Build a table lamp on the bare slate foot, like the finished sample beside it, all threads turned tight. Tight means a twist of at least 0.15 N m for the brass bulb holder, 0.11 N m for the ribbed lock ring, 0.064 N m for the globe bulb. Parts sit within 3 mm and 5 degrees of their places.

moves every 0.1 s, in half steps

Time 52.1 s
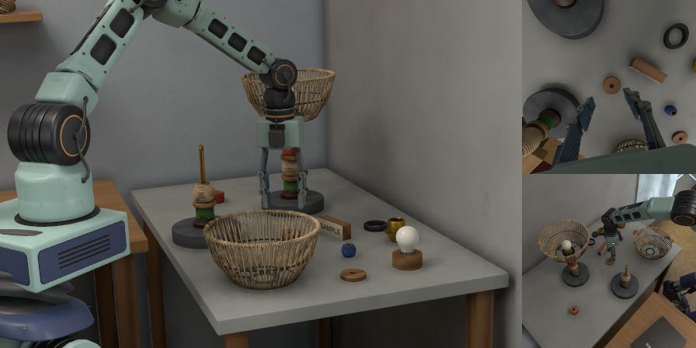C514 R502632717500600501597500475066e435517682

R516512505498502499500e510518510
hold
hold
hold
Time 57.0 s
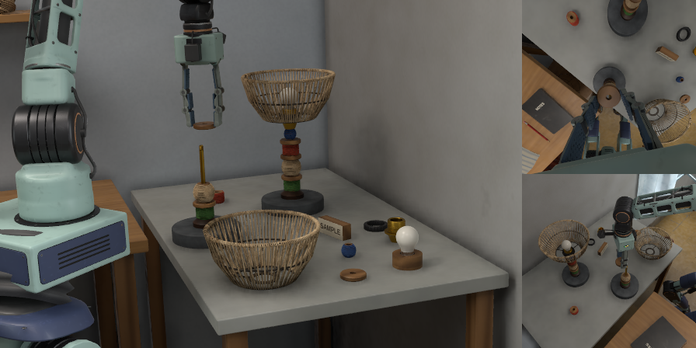C514 R459584726500600500597500475051e405491660

hold
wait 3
R494508481
R487514463
R488518466
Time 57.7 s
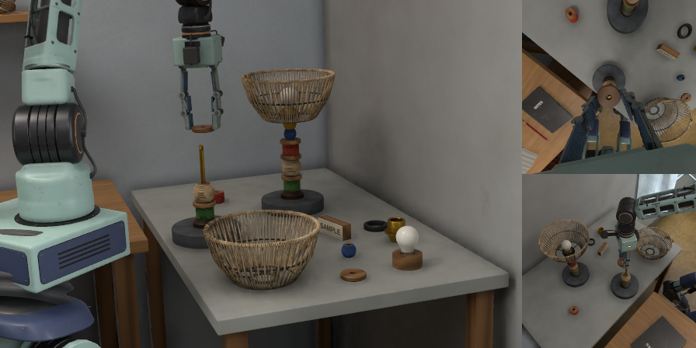C514 R457586722500600500597500475051e404490657

R491520478
R497526490
R501526496e494504511
R501522498
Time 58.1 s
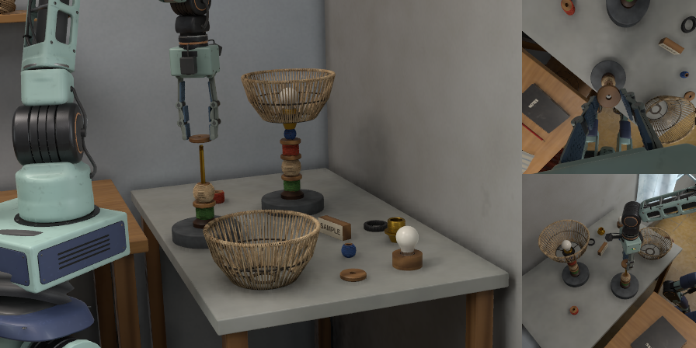C514 R456591719500600500597500474051e404490657

R500516500
R500512500
R499510502
hold
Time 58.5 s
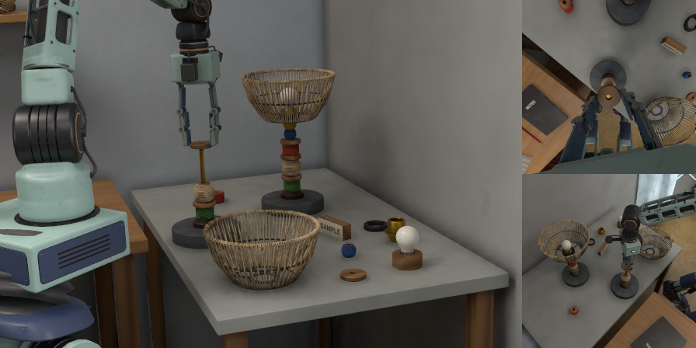C514 R456594719500600500597500475051e404490658

hold
hold
R498514499
R500534497
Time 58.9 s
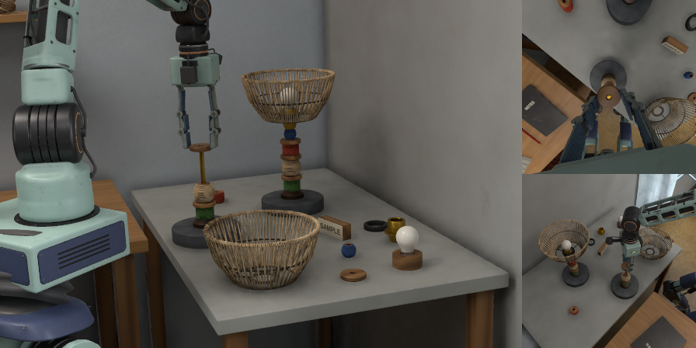C514 R456596719500600500597500475051e404490658

R501556498
R500568500
R500568500
R500556500
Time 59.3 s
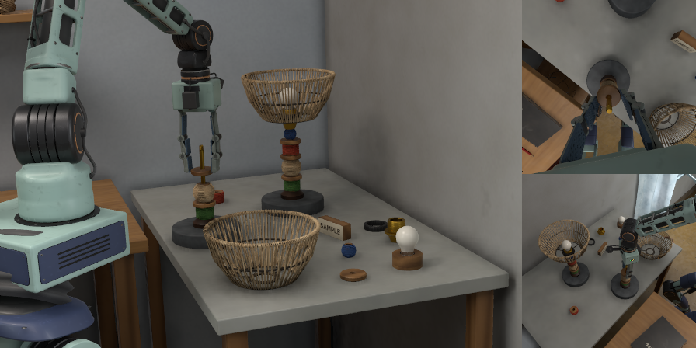C514 R456610719500600499597500475051e405494665

R501538498
R501524498
R500512500
hold
